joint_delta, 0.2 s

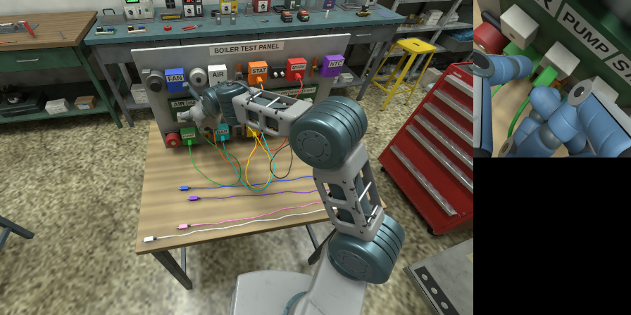R joints 24 -79 30 82 12 27 119, 607 398 185, 52 42 -74, 37 -89 -25, 6, tips 0 -40 158, -23 0 98, 0 -14 135, -1 0 151. Torso joints 589. Base. Head 9 50. Camera 17 175 697, 64 10 -76, 15 -99 0

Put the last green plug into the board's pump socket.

R502498492501497506496505t500501500i500500500m500504505r504500497 B500500500 E500500
